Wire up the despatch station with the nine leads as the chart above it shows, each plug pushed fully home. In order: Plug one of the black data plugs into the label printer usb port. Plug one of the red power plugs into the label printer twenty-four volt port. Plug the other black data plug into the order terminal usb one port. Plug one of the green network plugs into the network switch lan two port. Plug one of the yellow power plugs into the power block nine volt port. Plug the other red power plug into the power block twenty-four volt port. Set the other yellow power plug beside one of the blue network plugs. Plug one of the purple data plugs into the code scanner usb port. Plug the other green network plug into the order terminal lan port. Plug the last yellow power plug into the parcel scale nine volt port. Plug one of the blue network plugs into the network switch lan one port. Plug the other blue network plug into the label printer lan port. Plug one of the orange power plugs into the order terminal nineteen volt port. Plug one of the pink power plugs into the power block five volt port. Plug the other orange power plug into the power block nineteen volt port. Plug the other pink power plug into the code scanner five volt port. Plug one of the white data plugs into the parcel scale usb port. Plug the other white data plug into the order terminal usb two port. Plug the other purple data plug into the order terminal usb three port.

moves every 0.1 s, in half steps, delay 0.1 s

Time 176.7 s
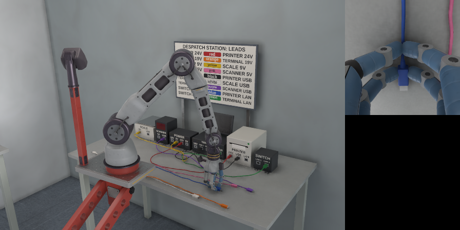C518 R542712612500600499564500577000t519494644i518507644m482513645r482488645e508560615

R509432504500492500500
R522418511500480500500
R541436522500462500500
R560470530499444502500
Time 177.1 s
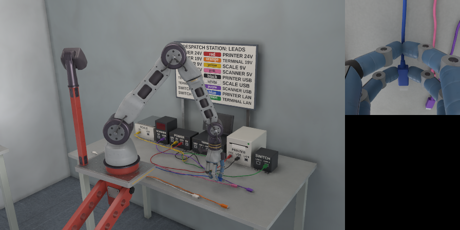C518 R547697614501600499552500585000t519494644i518506644m482513645r482488645e499553617

R571490535499434502500
R571492535500434500500
R570492537501434498500
R570492537500434500500
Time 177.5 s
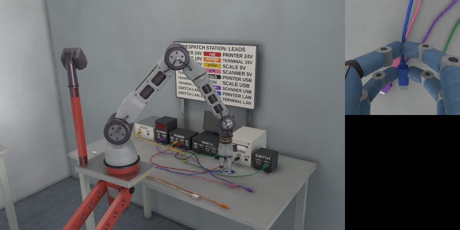C518 R559696620500600499513501599000t519495644i518506644m482513645r482488645e503556620

R571494535500434500500m500470484
R572494536501434498500
R571494535501434498500
R570494537500434500500
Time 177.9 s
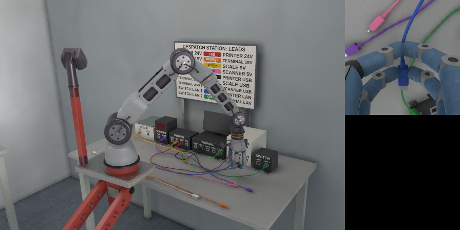C518 R577694629501600500459501591000t519496644i518506643m482513645r482488645e510563625

R572496536500434500500
R571504538501436498500
R563528542501452498500
R551550543500470500500
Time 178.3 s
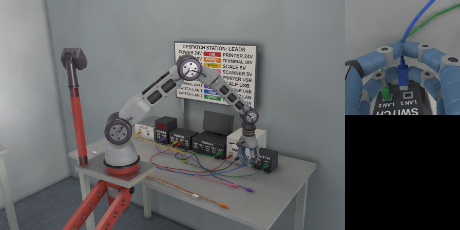C518 R591695637501600500424501566000t519496644i518506643m482513645r482488645e518572629

R535554534
R520542524501496498500
R509522511
hold
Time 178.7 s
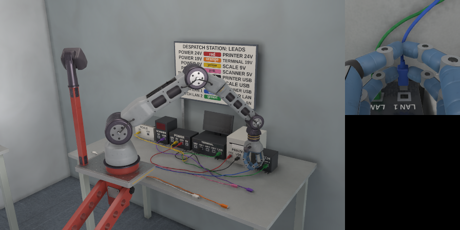C518 R596705642501600500420500561000t519496644i518506643m482513645r482488645e523581632

hold
hold
R505498506500502500500
R508496513
R510498517
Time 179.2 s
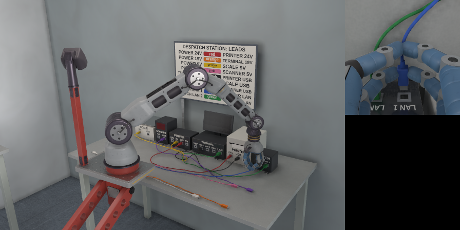C518 R597704643501600500421501561000t519496644i518506643m482513645r482488645e524582633

R510498514
R511500512
R509500511
R510502514
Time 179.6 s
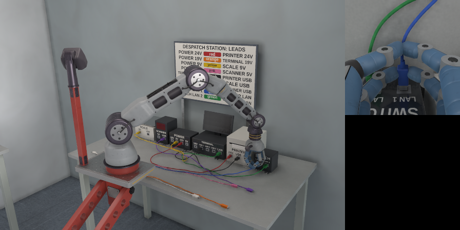C518 R599704646501600500421501561000t519496644i518506643m482513645r482488645e524584634

R510500514500500500500
R512500514
R512498514r500531483
hold
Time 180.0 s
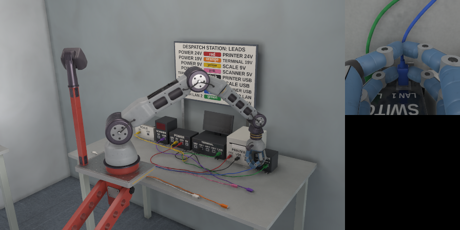C518 R600704647500600500421500561000t519496644i518506643m482513645r482488645e525585635

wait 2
Rt500513493i500480489m500472486r500528486
R502498504t500503498i500492496m500485494r500515494
R503498502t500491502i500506502m500499500r500500499
R502500501t499487503i500512503m500505501r500494501
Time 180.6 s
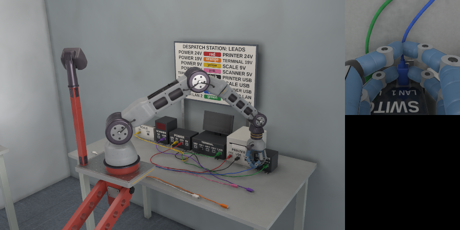C518 R601704648501600500421500561000t519495644i518506643m482513646r482487646e525585636

Rt499488503i500514504m500505501r500494501
Rt500494501i500508502m500505501r500494501
Rm500502500r500498500
hold
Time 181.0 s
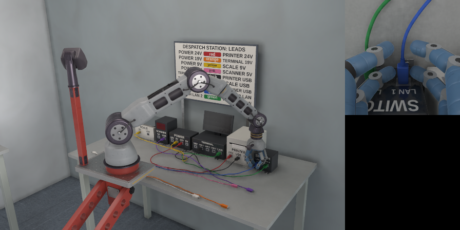C518 R601704649501600500421501561020t518482647i518518647m482519647r482481647e525585636

R498498499t500498500i500501500m500501500r500499500
R498482496t500495500i500505500m500505500r500496500
R491464489t500492500i500508500m500508500r500492500
R466448471500498500500t500490500i500510500m500510500r500490500
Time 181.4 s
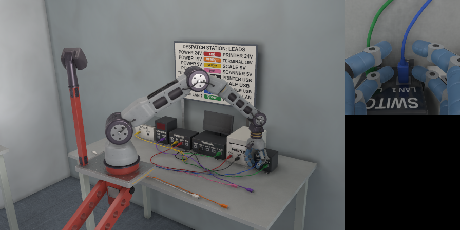C518 R600700648501600500421501561030t519477647i518522647m482523647r482477647e524582635

R440446460500494500500t500493500
R407460486500482500500
R385484524499470502500
R373496548499464502500
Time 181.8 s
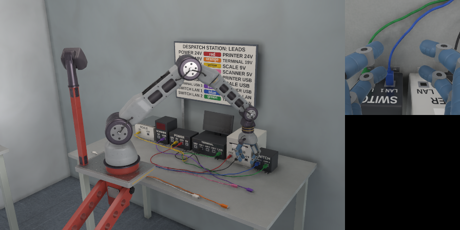C518 R586693644501600501416501554043t519470647i518529647m482530647r482470647e516570632

R374500551499464502500
R373500552500464503500
R374500554500464503500
R374500551500464503500
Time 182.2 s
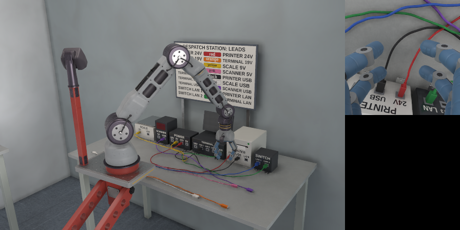C518 R559692655501600500405501530044t519470647i518530647m482530647r482470647e502557638

R374500551499464502500
R374500551500466500500
R374500554502464501500
R376500552500464503500
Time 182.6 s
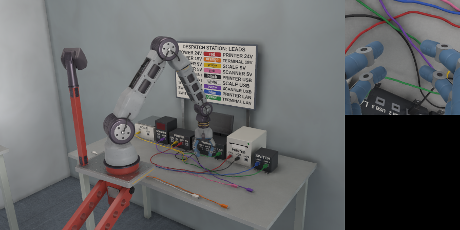C518 R529692668501600500400501501044t519470647i518530647m482530647r482470647e486548646

R376500552500464503500
R374500551500464503500
R374500551500464500500
R374500554500464500500
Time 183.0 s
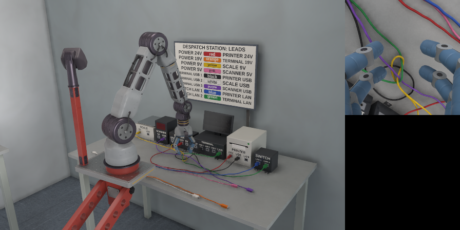C518 R502692679501600500403501475044t519470647i518530647m482530647r482470647e473543654

R374500554500464503500
R374500554500464503500
R374500554500464503500
R374500554500464503500
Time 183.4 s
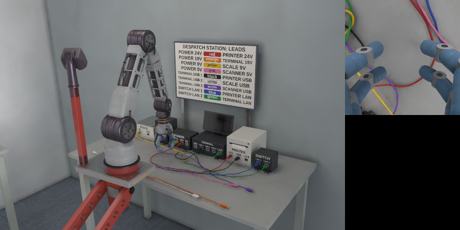C518 R479692689501600499412500453044t519470647i518530647m482530647r482470647e462542659

R376502552500466503500
R373506548502468501500
R374514544502470501500
R378524531500474503500
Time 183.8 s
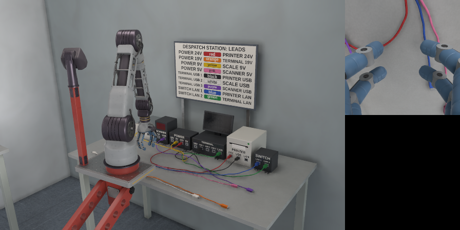C518 R449694700501600500428500431044t519470647i518530647m482530647r482470647e442542668

R389530519500480503500
R416528512500486503500
R447520506500492503500
R475510504
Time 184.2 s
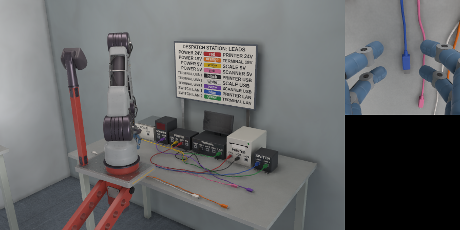C518 R431699703500600499436500423044t519470647i518530647m482530647r482470647e431546676

R492502501500500500500
hold
hold
R500516503502498501500t500502500i500497500m500498500r500502500
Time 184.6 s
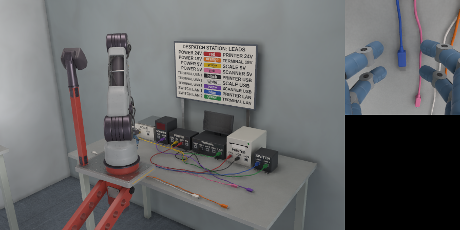C518 R430699703500600499436500423044t519470647i518530647m482530647r482470647e430546676

R500534503t500505500i500494500m500495500r500505500
R500550500500498500500t500505500m500495500r500505500
R501552498500498500500t500505500i500494500m500495500r500505500
R500544500t500505500i500495500m500495500r500505500
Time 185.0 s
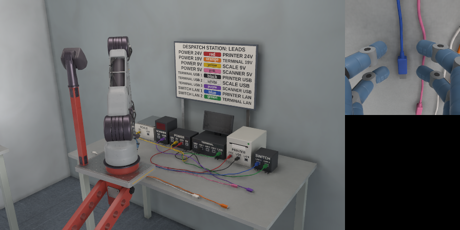C518 R430708703500600500438500422032t519475647i518524647m482525647r482475647e430553685

R500530500t500502500i500498500m500498500r500502500
R500516500t500506498i500490497m500490497r500509497
Rt500501500i500499500m500498500r500501500
Rt500504499i500494498m500494498r500506498
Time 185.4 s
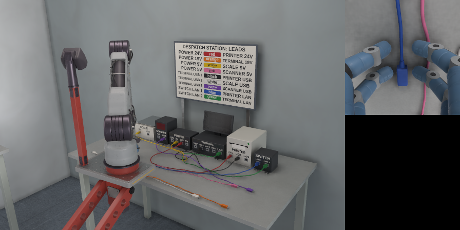C518 R430712703500600500438500422020t519481645i518517645m482518645r482481645e430556689

Rt500510497i500486495m500486495r500514495
Rt500517493i500476489m500477490r500524490
R499504502t500518492i500476487m500476488r500524488
R499504502t500513494i500482491m500474487r500526488
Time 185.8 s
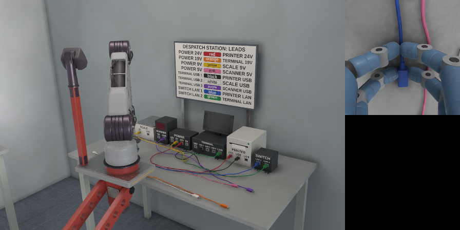C518 R430713703500600500438500422000t519492642i518503640m482513644r482487643e430556689

Rt500512495
Rr500526488
R500504500t500513494i500483490m500473487r500527487
Ri500482490
hold
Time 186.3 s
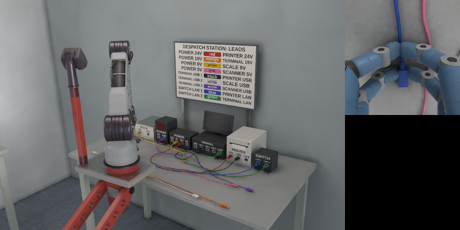C518 R430713703500600500438500422000t519493643i518503641m482512644r482488644e430556690

Rt500514493
Rr500528486
Ri500481489m500472486
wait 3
R500488500
R502466501
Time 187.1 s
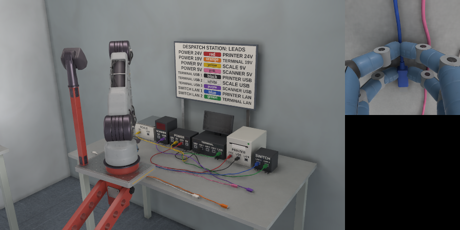C518 R430713703500600500438500422000t519493643i518503641m482512644r482487644e430556689

R510438500500502500500
R524424497500506500500r500529485
R563438493500518500500t500515492i500481489m500471485
R604466488500528500500
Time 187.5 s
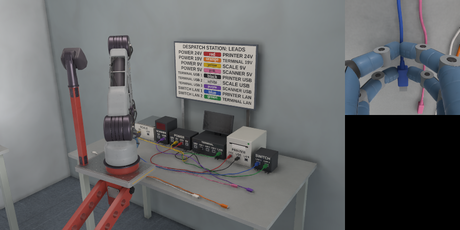C518 R434700703500600501435500424000t519493643i518503641m482512645r482488645e435545675

R626486481500536500500
R629494476498538499500
R629496466498538499500m500471484
R625496454498536499500
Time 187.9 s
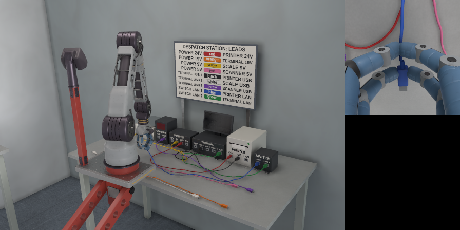C518 R460697698499600500418500443000t519493643i518503641m482512645r482488645e452544669

R622496441501538498500t500509496i500489495m500479490r500521491
R621498439500538497500t500501500i500498500m500488496r500512496
R620496437500538497500t500495502i500507504m500498500r500503500
R620498440498538499500i500507503r500503499
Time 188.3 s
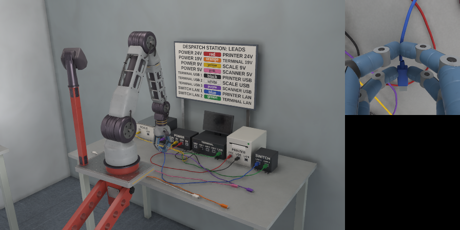C518 R482696688499600501407500464000t519492644i518503642m482512645r482487646e464544662

R623496443498538499500
R626496446498538499500t500507497i500491496m500485494r500515494
R624496448500538497500t500516492i500478488m500474486r500526487
R625498451500538497500t500517491i500476485m500470483r500530483
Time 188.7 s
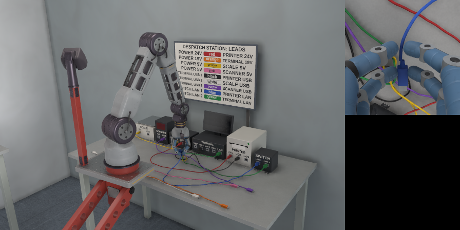C518 R511695674499600501400499494000t519492644i518505643m482513646r482487646e481546651

R625496451498538499500t500511494i500483490m500474486r500526486
R625496451498538499500t500504498i500493497m500483493r500517493
R625496451498540499500t500497501i500503502m500493498r500507498
R625498451498540499500t500494502i500508503m500497499r500502499
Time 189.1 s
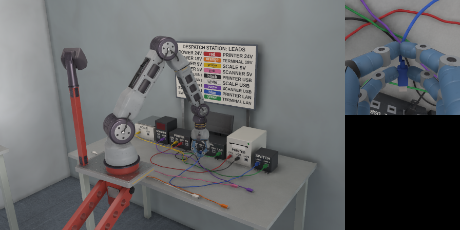C518 R537694663500600501402499522000t519492643i518504643m482513646r482487646e493551643

R626498449500538497500i500507502r500503499
R625496451500538497500t500501499i500499499m500491496r500509496
R621502456498536499500t500511495i500485492m500480490r500521490
R613512464498534499500t500519491i500474485m500470483r500531483
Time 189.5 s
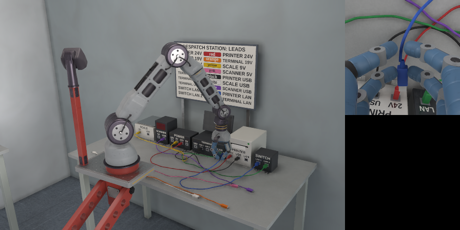C518 R563693653500600501413500549002t519489644i518507644m482513646r482486646e505560637

R590534487501524498500i500480488r500530484
R562550509501514498500t500507496i500489494m500479490r500521490
R535552520t500500499i500499500m500488496r500512496
R519538518t500493502i500508503m500497499r500502499
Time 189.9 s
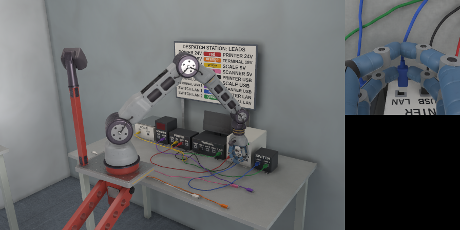C518 R579699650500600501421499561000t519493643i518503642m482512645r482488645e514569637

R508520510i500508503m500497499
R504508505t500500501i500501501m500492497r500508497
Rt500511496i500485493m500480491r500521491
Rt500519490i500474485m500470483r500530483
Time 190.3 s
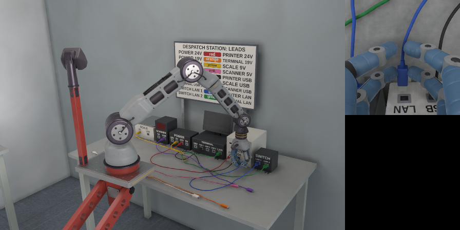C518 R582705653500600501421500561003t519489644i518508644m482513646r482486646e517574638

Rt500515492i500479487m500470483
Rt500507497i500490495m500479490r500520491
R500498503499498502500t500499500i500499500m500489496r500510496
R506496509495496504500t500494502i500508503m500497499r500502499
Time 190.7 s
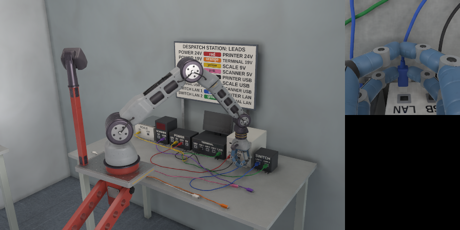C518 R582705653500600501421500561000t519492643i518503642m482513646r482487645e517574639

R510496514494496505500i500508503r500503499
R511498515t500501500i500501500m500492497r500508497
R511498515t500511495i500486493m500480490r500520491
R511498515499500502500t500519490i500475485m500470483r500530483
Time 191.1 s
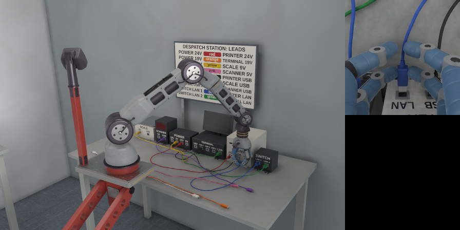C518 R584704655498600498420500560002t519489644i518508644m482513646r482486646e519577641

R510500514t500514493i500479488
R511500515t500507497i500489495m500479490r500521490
R513500516t499500500i500499500m500488496r500512496
R513500516t500494503i500508504m500497500r500502500
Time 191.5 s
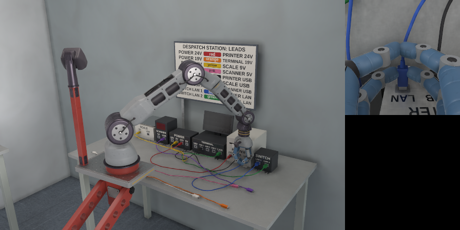C518 R586704658496600497420499560000t519492643i518503642m482512645r482487645e519578642

R511500512t500494502i500508503
R505500506t500499500i500501500m500492497r500508497
Rt500511494i500485492m500480490r500521490
Rt500519490i500474485m500470483r500531483
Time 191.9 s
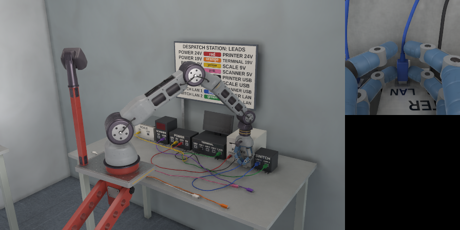C518 R587704660497600497420499560003t518488644i518508644m482513646r482486646e520580643

Rt500515492i500479487
Rt500513494i500482489m500472484r500529484
Rt500506498i500491496m500482491r500519491
R502498501t500495502i500506502m500497498r500504498
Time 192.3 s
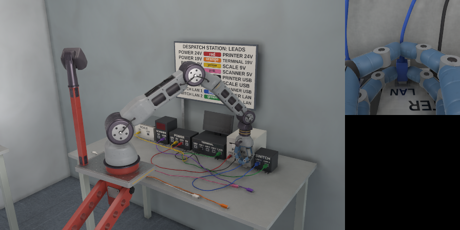C518 R587704660497600497420499560000t518493643i518504642m482512645r482487646e520579643

Rt500489504i500514505m500506501r500496501
Ri500515504m500506501r500495501
Ri500510503m500506501r500495501
Ri500504501m500503501r500497501
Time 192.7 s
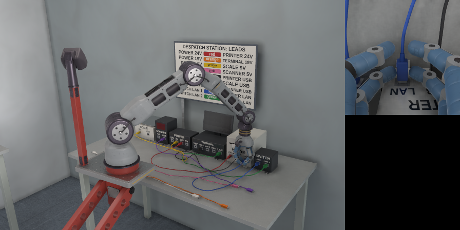C518 R587704660497600498420499560017t518483647i518516646m482517646r482483646e520579643

Rm500501500r500499500
Rm500499500r500501500
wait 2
R496498495501500498500
R492498490502502497500
R489498485502502497500
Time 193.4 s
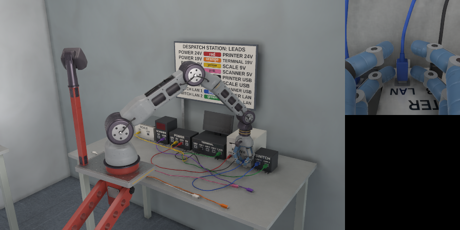C518 R587704659498600499420499560020t518482647i518518647m482518647r482482647e519578642

R492500487502502497500
R494500491
hold
hold
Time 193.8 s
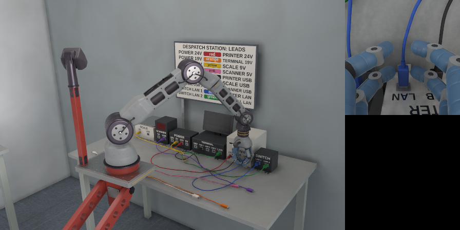C518 R585704657500600500421500561020t518482647i518518647m482518647r482482647e518576641

hold
Rt500504500i500496500m500497500r500504500
Rt500506500i500495500m500495500r500506500
Rt500506500i500494500m500495500
Rt500506500i500494500m500495500r500506500
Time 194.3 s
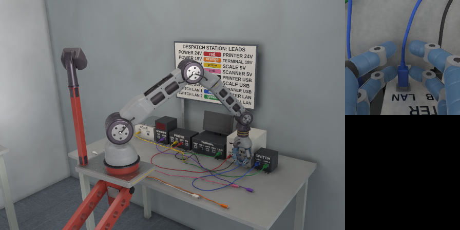C518 R585704657500600500421500561012t518487647i518515647m482515647r482486647e518576641

Rt500506500i500494500m500500499r500501500
Rt500506500i500494500m500500499r500501499
Rt500505500i500494500
Rt500504498i500494497m500492498r500510497
